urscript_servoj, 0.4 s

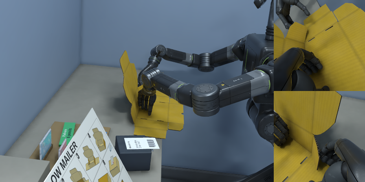R joints 46 43 -34 85 88 -71 13, 519 -192 872, -34 55 -76, 92 37 -14, 53, tips 15 14 125, 21 83 126, 4 80 126, -12 80 121, -27 81 109. L joints 77 27 -82 82 94 -57 -35, 511 24 837, 0 3 -100, -14 99 3, 39, tips 16 -21 123, 21 -76 124, 4 -76 124, -12 -78 122, -28 -80 109. Torso joints 262. Base. Camera 513 1469 1502, 4 -93 -37, -99 -8 8
servoj([0.8090, 0.7471, -0.5942, 1.4791, 1.5295, -1.2392, 0.2356]) # right
rq_move(115) # right
set_thumb([0.015, 0.014, 0.125]) # right
set_index([0.021, 0.083, 0.126]) # right
set_middle([0.004, 0.080, 0.126]) # right
set_ring([-0.012, 0.080, 0.121]) # right
set_little([-0.027, 0.081, 0.109]) # right
servoj([1.3361, 0.4797, -1.4356, 1.4249, 1.6453, -0.9938, -0.6106]) # left
rq_move(151) # left
set_thumb([0.016, -0.021, 0.123]) # left
set_index([0.021, -0.076, 0.124]) # left
set_middle([0.004, -0.076, 0.124]) # left
set_ring([-0.012, -0.078, 0.122]) # left
set_little([-0.028, -0.080, 0.109]) # left
set_torso([0.262])
set_base([0.000, 0.000, 0.0000])

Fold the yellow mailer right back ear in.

servoj([0.6985, 0.7424, -0.6002, 1.7112, 1.3198, -1.0140, 0.2691]) # right
rq_move(209) # right
set_thumb([0.017, 0.043, 0.118]) # right
set_index([0.020, 0.062, 0.122]) # right
set_middle([0.004, 0.068, 0.123]) # right
set_ring([-0.012, 0.071, 0.121]) # right
set_little([-0.027, 0.073, 0.109]) # right
servoj([1.3325, 0.4762, -1.4511, 1.4173, 1.6299, -1.0004, -0.6076]) # left
rq_move(127) # left
set_thumb([0.015, -0.016, 0.125]) # left
set_index([0.021, -0.079, 0.126]) # left
set_middle([0.003, -0.079, 0.126]) # left
set_base([0.000, 0.000, 0.0003])
